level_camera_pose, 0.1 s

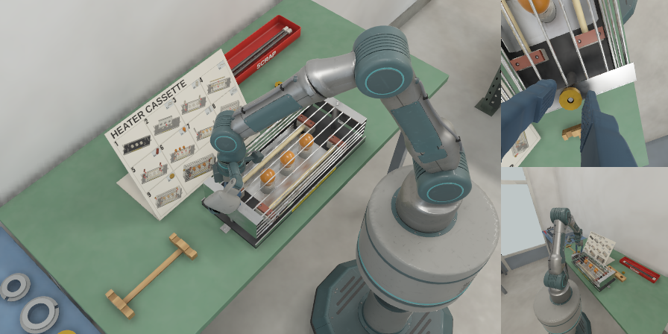R -62 1214 755, 1 99 -12, 19 -12 -97, 39. Base. Camera 1347, -1 82 58, 100 2 0
R484803439501599488519488403039 B500500500

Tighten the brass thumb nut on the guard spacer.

R487804440508599491567488426039
